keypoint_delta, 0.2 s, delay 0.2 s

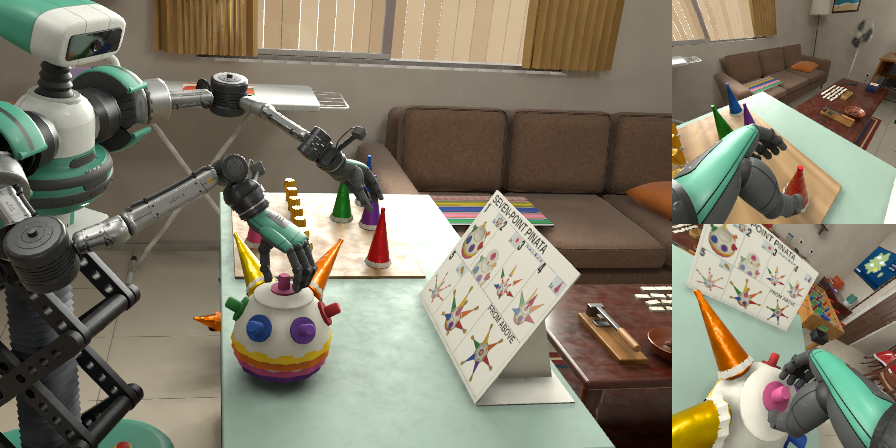R -51 612 1237, 0 100 0, 97 0 -22, 45, tips 15 17 124, 21 76 125, 3 76 125, -13 77 121, -28 78 109. L 134 632 1723, 54 82 -18, -31 0 -95, 67, tips 15 -6 124, 21 -87 125, 4 -88 125, -12 -88 122, -27 -87 109. Base. Camera 801, 3 37 93, 100 -7 0

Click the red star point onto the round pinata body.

R499501499510500498491500503t500506500i500495500m501495500r500495500l501493500 L504515499504500511497499488t500492500i500506500m500505500r500504500l500505500 B500500500
